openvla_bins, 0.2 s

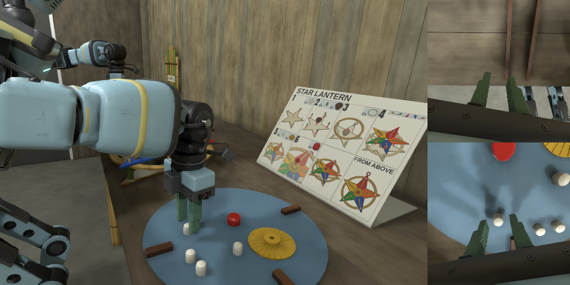R -52 158 523, -3 96 29, 61 25 -75, 36. L -429 -189 1166, -3 95 30, 25 30 -92, 28. Base. Camera 338, 3 -95 -30

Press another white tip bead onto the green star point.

128 134 130 128 126 128 1 128 128 128 128 128 128 64 128 128 128
